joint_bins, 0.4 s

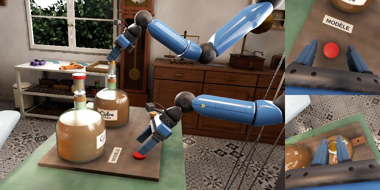R joints -14 40 81 -16 -84 -159, 758 -105 333, 63 -12 -77, -18 -98 0, 22. L joints -11 0 91 -16 -54 -154, 574 174 67, 64 11 -76, 17 -99 0, 71. Torso joints 785. Base. Camera 517 861 483, 9 -95 -31, -99 -11 5

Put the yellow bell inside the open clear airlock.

128 127 126 128 130 128 95 128 128 128 128 128 128 194 128 128 128 128
